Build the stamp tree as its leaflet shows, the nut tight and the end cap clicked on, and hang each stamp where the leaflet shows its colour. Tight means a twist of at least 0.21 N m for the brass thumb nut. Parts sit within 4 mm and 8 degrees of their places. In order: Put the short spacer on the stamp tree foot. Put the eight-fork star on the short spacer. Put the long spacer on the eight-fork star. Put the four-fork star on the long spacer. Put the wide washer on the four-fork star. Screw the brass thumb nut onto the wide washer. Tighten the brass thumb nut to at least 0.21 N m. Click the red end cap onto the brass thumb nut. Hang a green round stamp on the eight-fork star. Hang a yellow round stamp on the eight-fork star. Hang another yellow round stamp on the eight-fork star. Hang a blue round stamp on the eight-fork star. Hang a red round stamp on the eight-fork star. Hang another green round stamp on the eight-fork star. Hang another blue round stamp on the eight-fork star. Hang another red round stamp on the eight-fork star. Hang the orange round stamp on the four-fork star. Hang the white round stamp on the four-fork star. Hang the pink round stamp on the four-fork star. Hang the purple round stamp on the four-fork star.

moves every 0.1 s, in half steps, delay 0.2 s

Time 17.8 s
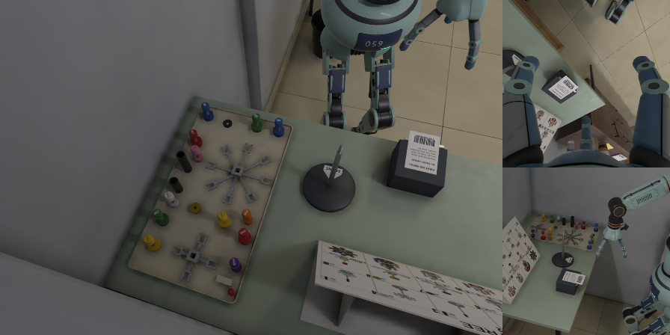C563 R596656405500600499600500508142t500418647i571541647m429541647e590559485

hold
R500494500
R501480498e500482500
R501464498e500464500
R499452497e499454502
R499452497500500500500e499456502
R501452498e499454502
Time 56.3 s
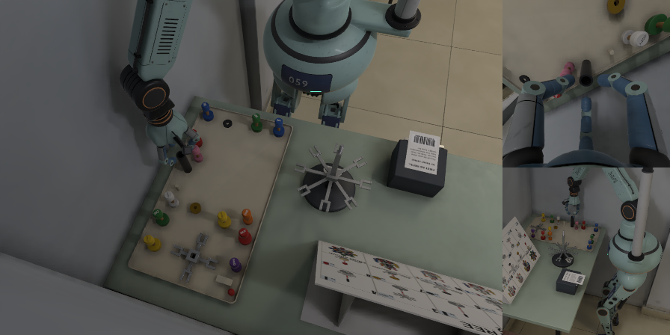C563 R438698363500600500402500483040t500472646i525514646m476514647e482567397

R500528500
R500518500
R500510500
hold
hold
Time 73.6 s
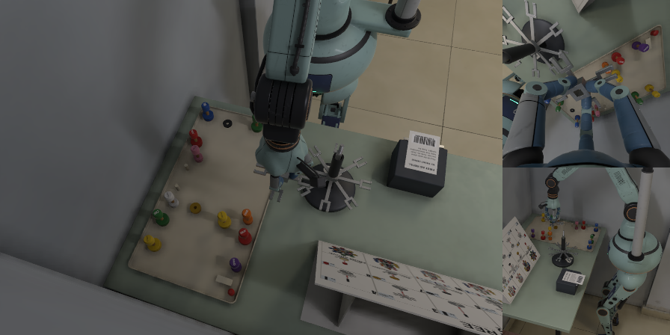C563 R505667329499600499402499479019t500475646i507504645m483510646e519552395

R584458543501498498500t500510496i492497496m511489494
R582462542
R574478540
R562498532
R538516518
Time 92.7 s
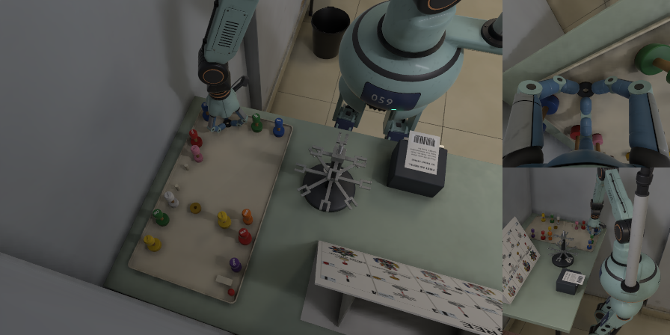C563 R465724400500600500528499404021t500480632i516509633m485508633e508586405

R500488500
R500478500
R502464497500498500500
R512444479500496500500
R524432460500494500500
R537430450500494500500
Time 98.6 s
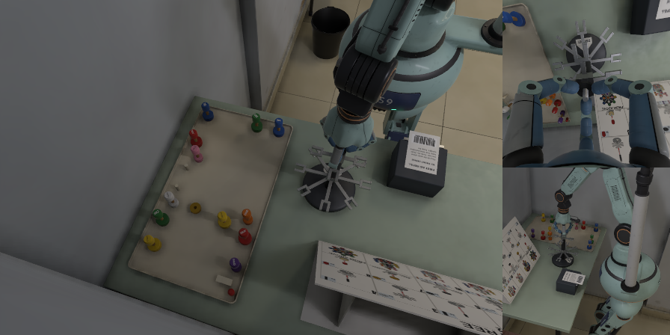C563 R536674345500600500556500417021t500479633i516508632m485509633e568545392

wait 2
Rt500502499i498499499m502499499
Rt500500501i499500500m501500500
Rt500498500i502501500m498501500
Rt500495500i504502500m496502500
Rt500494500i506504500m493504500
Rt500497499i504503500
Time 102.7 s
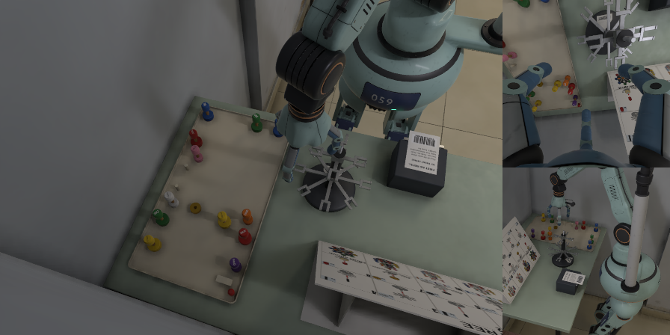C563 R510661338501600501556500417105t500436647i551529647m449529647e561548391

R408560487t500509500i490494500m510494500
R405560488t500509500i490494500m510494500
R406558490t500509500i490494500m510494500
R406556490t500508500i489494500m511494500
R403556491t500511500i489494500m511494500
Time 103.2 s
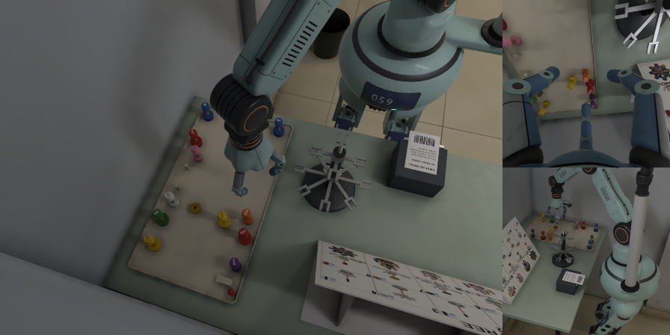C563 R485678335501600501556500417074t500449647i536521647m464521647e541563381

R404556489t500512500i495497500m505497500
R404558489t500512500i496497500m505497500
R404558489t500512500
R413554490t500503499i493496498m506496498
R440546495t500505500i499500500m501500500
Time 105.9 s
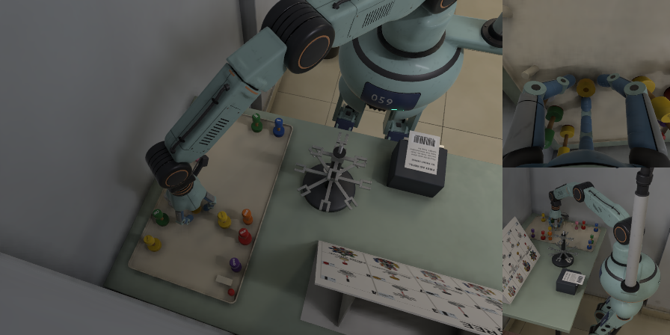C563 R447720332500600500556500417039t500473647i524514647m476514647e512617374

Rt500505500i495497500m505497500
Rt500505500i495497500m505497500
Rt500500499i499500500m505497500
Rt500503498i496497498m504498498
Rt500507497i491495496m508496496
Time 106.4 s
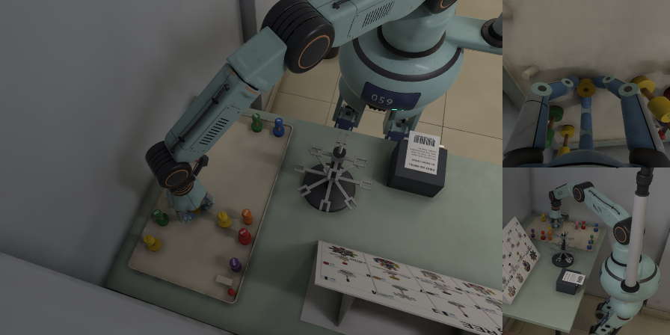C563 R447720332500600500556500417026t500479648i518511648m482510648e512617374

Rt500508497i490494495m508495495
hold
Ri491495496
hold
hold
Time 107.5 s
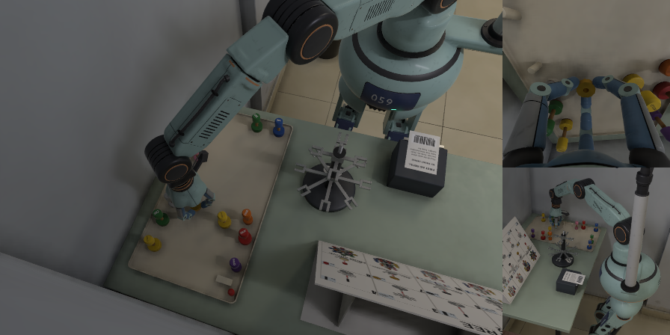C563 R449714333500600499559499419024t500479646i517510647m483509647e513609374

R576452522503464499500t500509497i489494495m511494495
R575450515503464499500i488494494m512494494
R574448512501464498500
R577448511501462498500
R577446511501462498500t500509496m511493494
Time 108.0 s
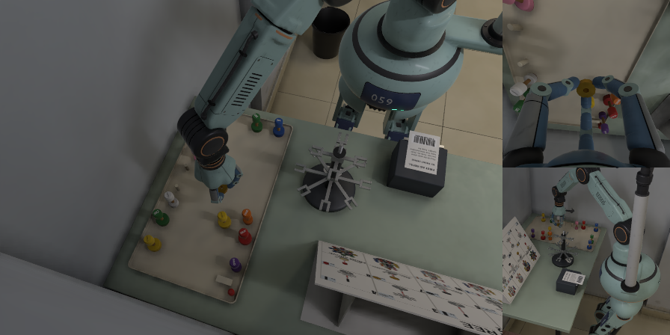C563 R468700338499600499581500442024t500480647i517510647m483510647e525582377

R575446510501464498500
R575446507501464498500
R575448507501464498500
R576446506501464498500
R576446506501464498500
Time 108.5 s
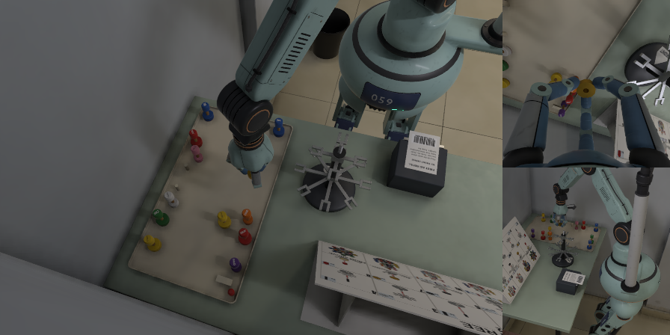C563 R489686341499600499596500473024t500480647i517510647m483510646e540564381

R575446507501464498500
R575448507501464498500
R577448508501464498500
R575450507501464498500
R574450509501464498500
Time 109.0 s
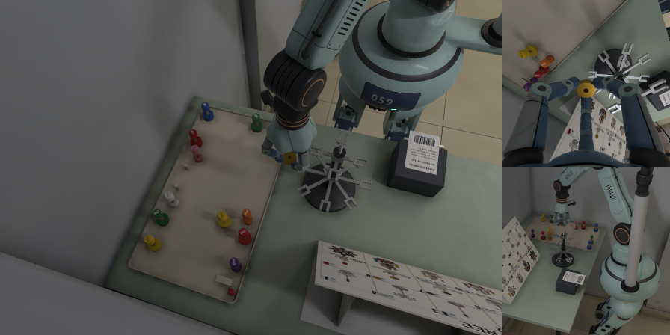C563 R510671342500600499600501507024t500480646i517510647m483509646e556550389

R575454510501464498500
R573470511501466498500
R563490512501472498500
R538512506501484498500
R512524503
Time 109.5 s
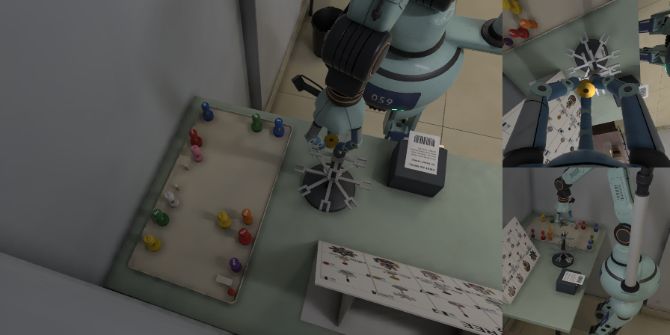C563 R531659344499600500592501540024t500480646i517510647m483509646e571542399

R500520500
Rt500507497i491494495m510495495
R500500500t500506497i493495496m509496496
hold
Rt500506498i492495497
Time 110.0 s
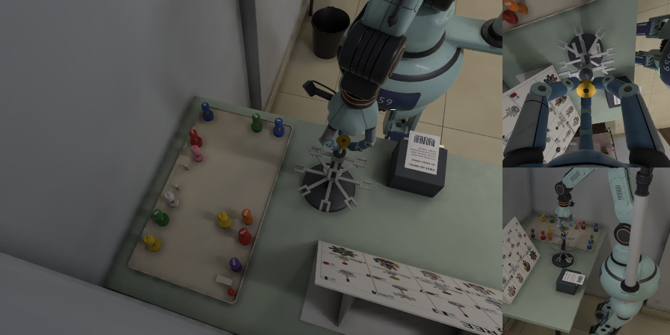C563 R536663345500600500589500546024t500480647i517510646m483510646e572542399

hold
hold
hold
hold
R500504500
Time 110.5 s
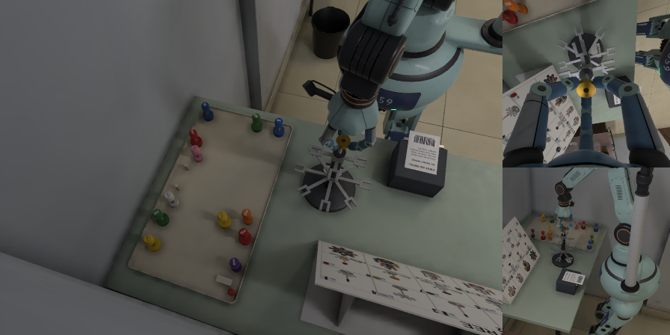C563 R536663345500600500589500546024t500479647i518510647m483510646e572542399

R500510500
R502512501
R502508501
R500508500
R500508500i491496496m508495497
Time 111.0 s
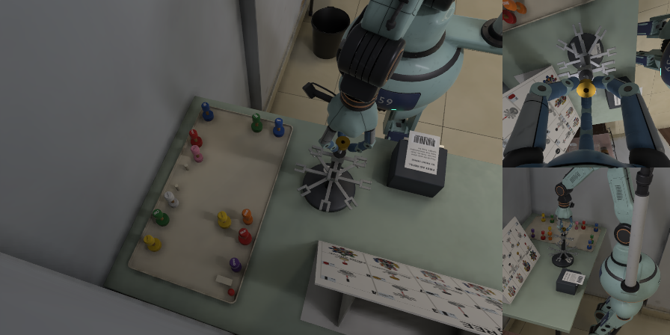C563 R536665345500600500589500546024t500479647i518510647m483510646e571542398

hold
hold
hold
R500508500
R500518500
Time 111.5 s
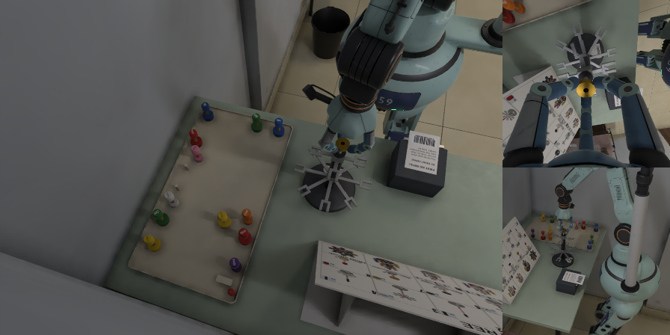C563 R536666345500600500589500546024t500479647i517510647m483510647e571542397

R500520500
R500518500
R500514500
R500508500
Rt500507497i491495496m508494496
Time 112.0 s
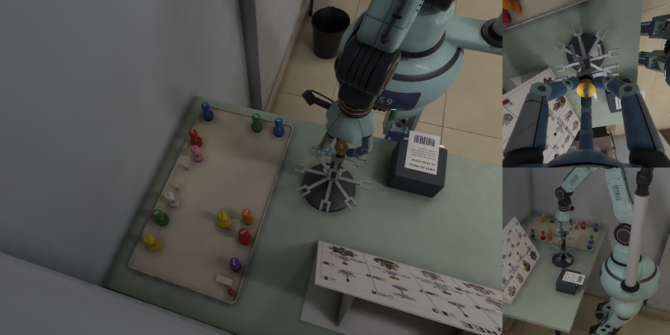C563 R536670346500600500589500546024t500479647i518510647m483510647e569544395

R501506498t500508497i490495495m510494495
Rt500509496i488494494m511493494
R500504500
R500504500500506500500
R501504498500542500500i488494495
R501504498500582500500
R503504499500602500500
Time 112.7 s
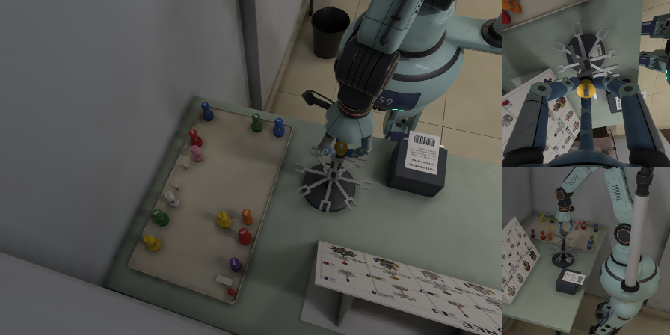C563 R536670346500600500590500545023t500480646i517510646m483510646e569544394

R503504499500606500500
R501504498500606500500
R501504498500606500500
R503504499502604501500
R503504499502604501500
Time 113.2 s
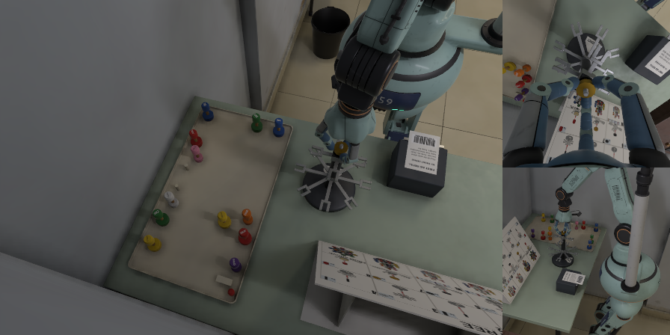C563 R536671345500600500591500459023t500480646i518509646m484510646e569544395

R501504498500606500500
R501504498500606500500
R501504498500606500500
R501504498500604500500i488496496
R501504498500606500500
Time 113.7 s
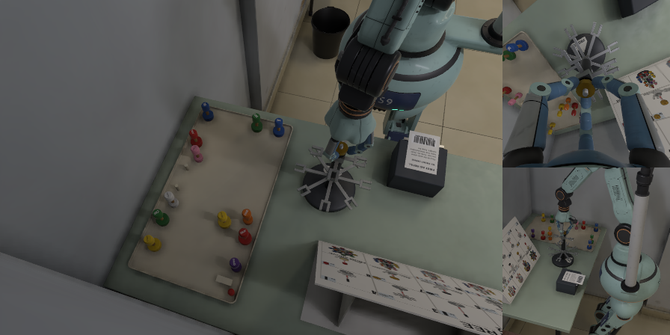C563 R536671345500600500517500401023t500479646i517509646m483509646e569544394

R501504498500606500500
R501504498500606500500
R500504500500604500500
R500504500500606500500
R501504498500606500500
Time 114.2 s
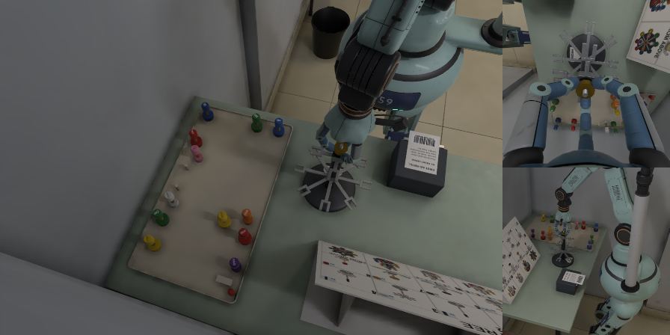C563 R536671345500600500427500431023t500480646i516509646m482509646e569544394

R501504498500604500500
R500504500500604500500i490495495
R500504500500606500500
R500504500500606500500
R500504500500604500500
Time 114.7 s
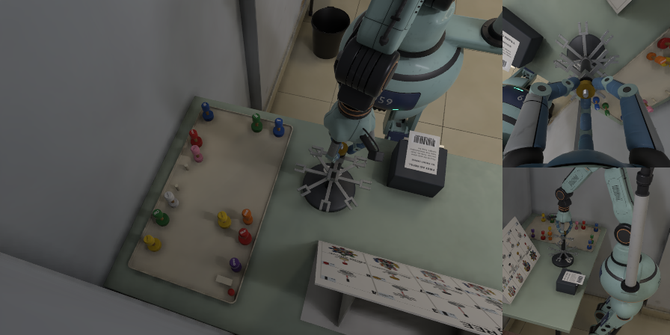C563 R535671345500600499402500522023t500480646i516510647m482510646e569544394

R501504498502604501500
R503504499502604501500
R502504501500606500500
R500504500500606500500
R500504500500598500500
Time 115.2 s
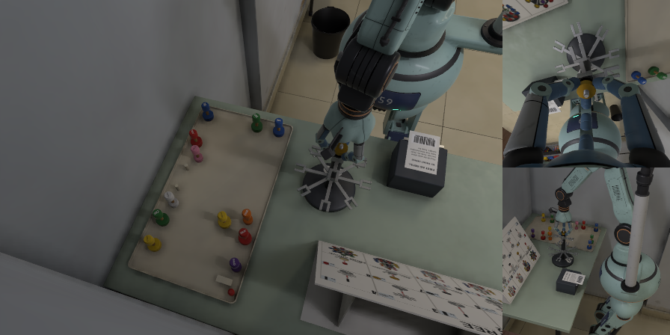C563 R535671345500600500464500593023t500481646i517510646m483511646e569544394

R503504499500562500500
hold
hold
hold
Rt500504499i494497498m506496498
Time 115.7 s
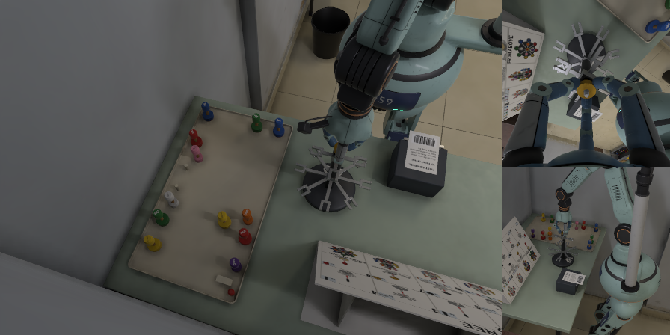C563 R535671345500600500529500596023t500481646i517510647m483511646e569544394

Rt500499500i499500500m500500501
Rt500498500i502501500m498501500
Rt500496500i503502500m496502500
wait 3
Ri501501500
Rt500499500
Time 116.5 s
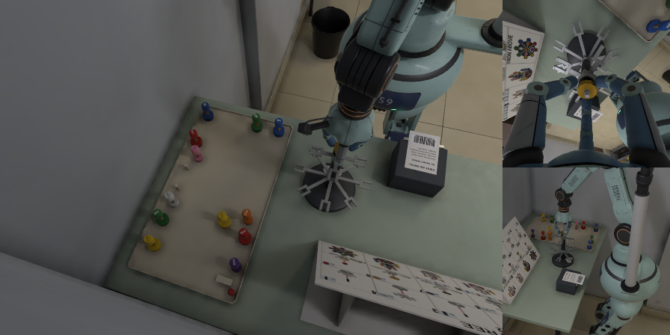C563 R536671345500600500529500596033t500476646i521512647m479513647e569544394

Rm499500500
R500500500500476500500t500499500
R500500500500434500500
R500500500500404500500
R500500500500396500500
R500500500499392497500
R499500502499392497500
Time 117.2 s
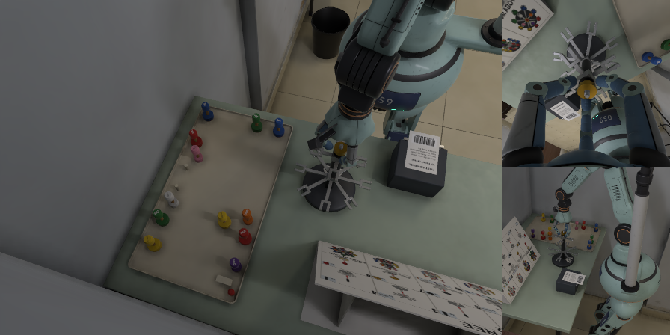C563 R536671345500600500478500598034t500475646i522513647m478513647e569544394

R497500501500392500500
R500500500500392500500
R501500498500394500500
R500500500498394499500
R500500500498392499500
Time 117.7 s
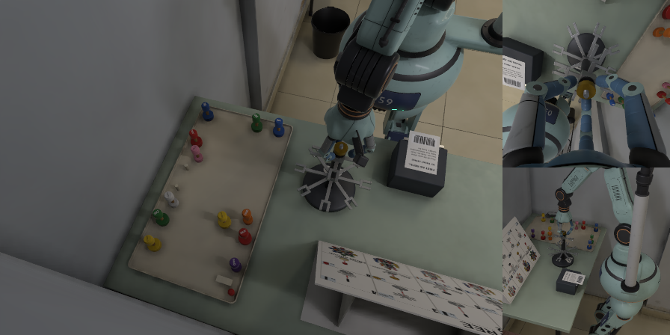C563 R536671345500600500405500533034t500475646i522513647m478513647e569544394

R500500500500392500500
R500500500500392500500
R500500500501392498500
R500500500501394498500
R500500500500392500500
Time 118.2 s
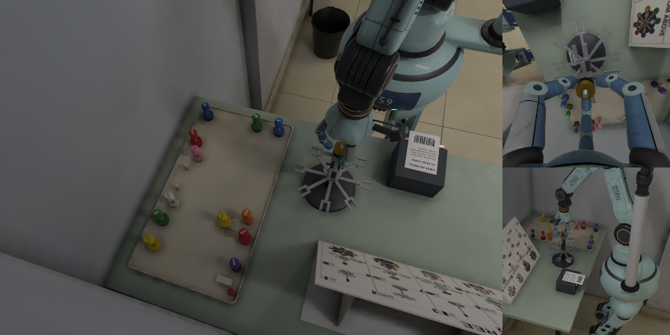C563 R536671345500600500422500438034t500475646i522513647m478513647e569544394

R500500500500394500500
R500500500500394500500
R500500500498394499500
R500500500498394499500
R500500500500394500500
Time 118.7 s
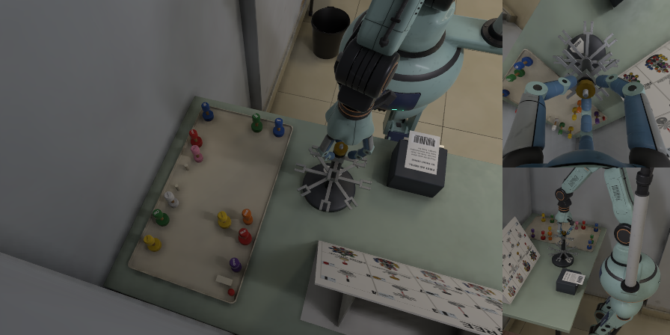C563 R536671345500600500512500401034t500475646i522513647m478513647e569544394

R500500500500394500500
R500500500500392500500
R500500500500394500500
R500500500500394500500
R500500500500394500500
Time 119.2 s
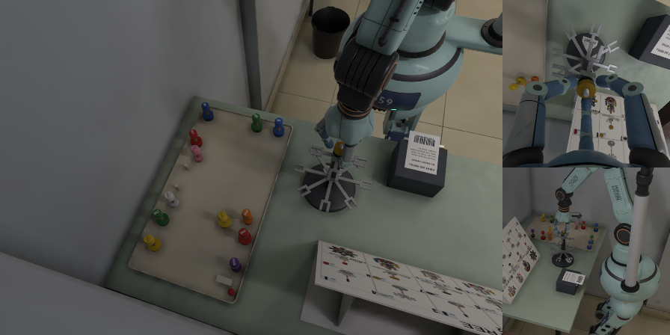C563 R536671345500600500590500457034t500475646i522513647m478513647e569544394

R500500500500392500500
R500500500500392500500
R500500500500418500500
R500500500500460500500
hold
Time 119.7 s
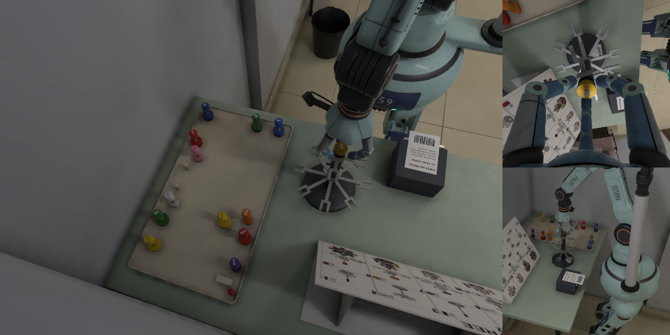C563 R536671345500600500586500552034t500475646i522513647m478513647e569544394

hold
Rt500504501i495497500m505497500
hold
Rt500505500i495497500
Rt500506500i499499500m505497500
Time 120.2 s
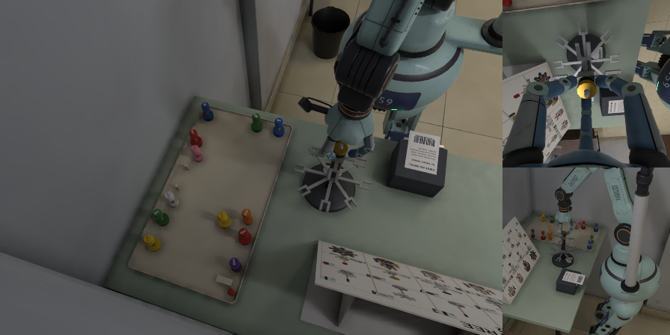C563 R536671345500600500580500560030t500477647i520512647m480512647e569544394

Rt500502499i498498499m502499499
Rt500505498i493496497m506497497
Rt500507496i489494495m508495495
Ri490494495m508495496
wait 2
Ri491495496
hold
R500498500500524500500
R500498500500566500500
R500498500500598500500
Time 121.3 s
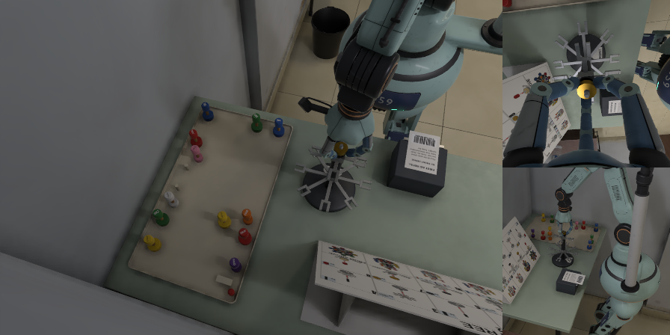C563 R536671345500600500581500558024t500480647i518510647m483510646e569544394

R500498500500608500500
R501498498500606500500t500508497i489495495m509495496
R501500498500606500500t500509496i488494494m510494495
R501500498502606501500t500510496i487494494
R501498498502606501500m510494495
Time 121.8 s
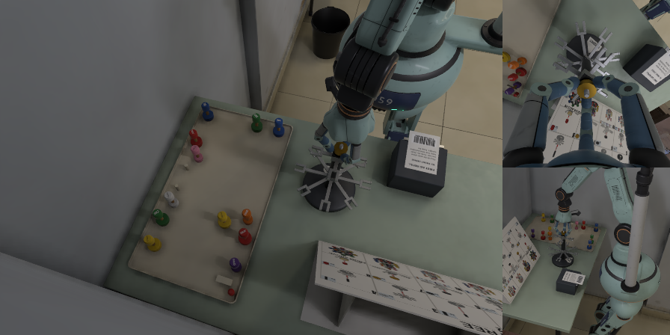C563 R535671345500600500596500471024t500480647i518510647m484510646e569544394

R501498498500606500500i487495494
R501498498499610502500
R501498498500608500500
R501500498500606500500
R501500498500608500500
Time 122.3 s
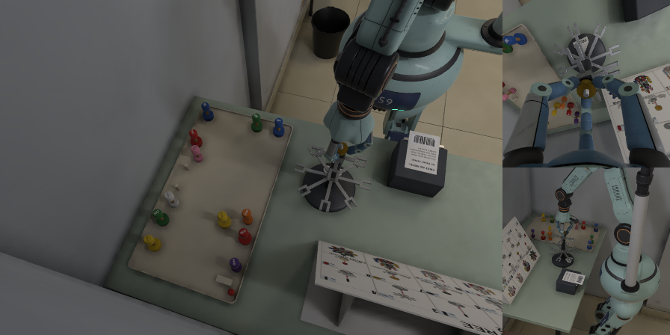C563 R536671345500600500526500403024t500479647i518509647m483509646e569544394

R501498498500608500500
R501498498500606500500
R501498498502606501500
R501498498502608501500
R501500498499608502500
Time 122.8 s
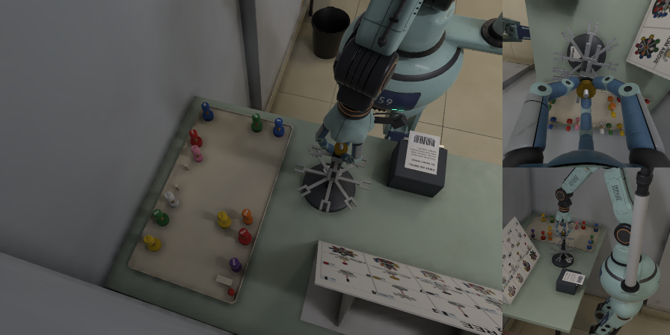C563 R536671346500600500432500427024t500480647i517510646m483510646e569544394

R499500497499608502500
R499498497500606500500
R501498498500606500500
R500500500500608500500
R500500500500606500500
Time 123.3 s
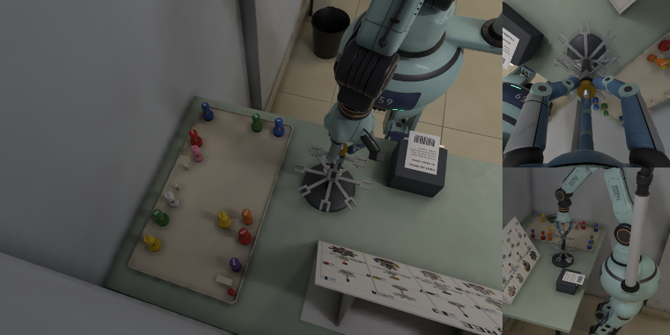C563 R536671345500600500402500519024t500480647i517510646m483510647e569544394

R500498500502606501500
R500498500502606501500m512493494
R500500500499606502500
R500500500499608502500
R500498500502608501500
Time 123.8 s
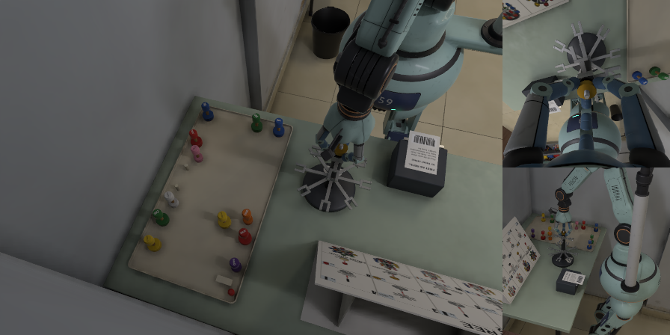C563 R536671345500600500464500593024t500481647i517510646m483510647e569544394

R500498500502582501500
R500500500500540500500
Rt500507497i489496496m510493495
Rt500506497i491497496m508494496
hold
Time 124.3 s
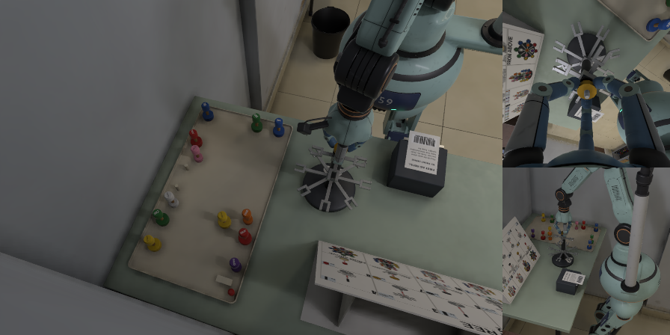C563 R536672345500600500531500595024t500480647i517510647m483510646e569544394

Rt500503499i495498498m504497498
Rt500500501i500499500m501500500
Rt500498500i502501500m498501500
Rt500496500i503502500m497502500
Ri503502500m497502500
Rt500497500
Rm498501500
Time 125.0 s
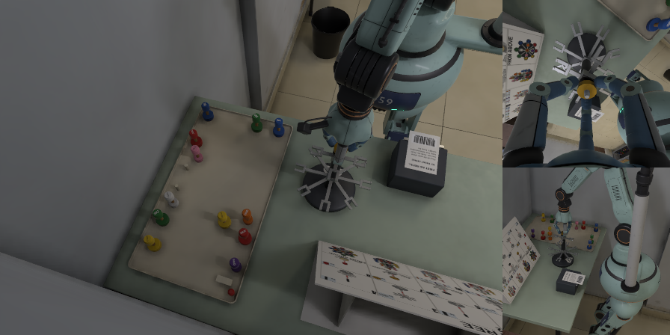C563 R536671345500600500531500595030t500477647i520512647m481512647e569544394

hold
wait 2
R500500500500476500500
R500500500500434500500
R500500500500404500500
R500500500500392500500
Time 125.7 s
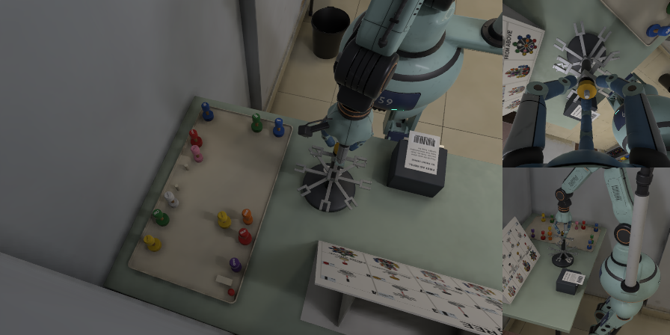C563 R536671345500600500518500598035t500475647i522513647m478513647e569544394

R500498500498392499500
R500498500498392499500
R500500500500394500500
R500502500500394500500
R500500500501394498500
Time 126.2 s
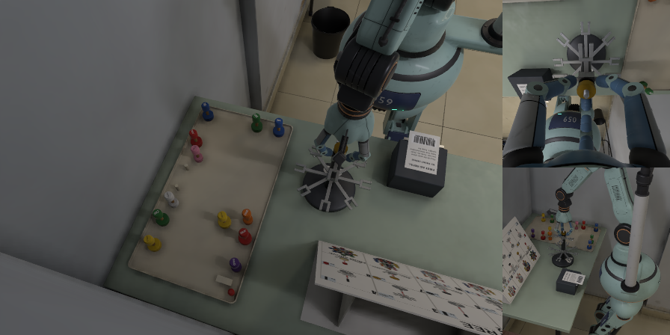C563 R536671345500600499426500568035t500475647i522513647m478513647e569544394

R500500500501394498500
R500500500500392500500
R500500500498392499500
R500500500498392499500
R500500500500394500500
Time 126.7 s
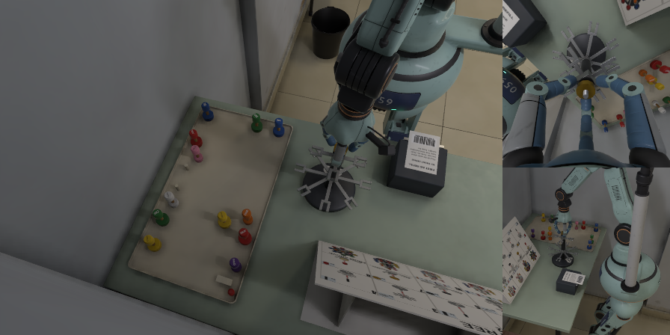C563 R536671345500600500404500474035t500475647i522513647m478513647e569544394

R500500500500392500500
R500500500500392500500
R500500500500394500500
R500500500501394498500
R500500500501392498500
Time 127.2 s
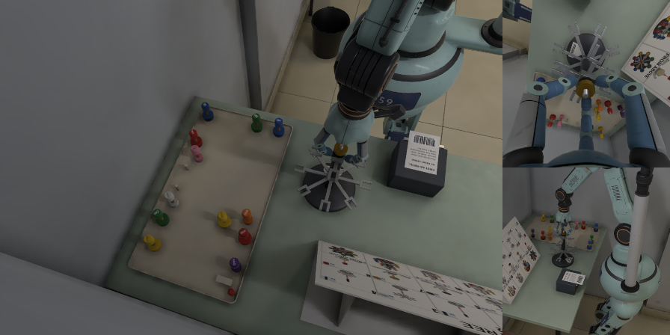C563 R536671345500600500471499404035t500475647i522513647m478513647e569544394

R500500500500394500500
R500500500500394500500
R500500500498392499500
R500500500498392499500
R500500500500394500500
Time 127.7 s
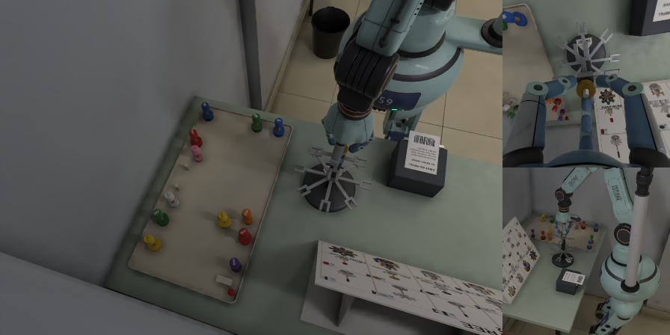C563 R536671345500600500566500425035t500475647i522513647m478513647e569544394

R500500500500394500500
R500500500500392500500
R500500500500392500500
R500500500500394500500
R500500500498418499500
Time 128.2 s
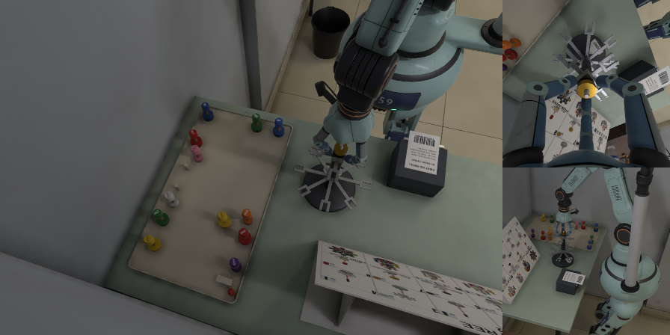C563 R536671345500600500599500516035t500475647i522513647m478513647e569544394

R500500500498460499500
R500500500500490500500
hold
Rt500506500i495497500m504497500
hold
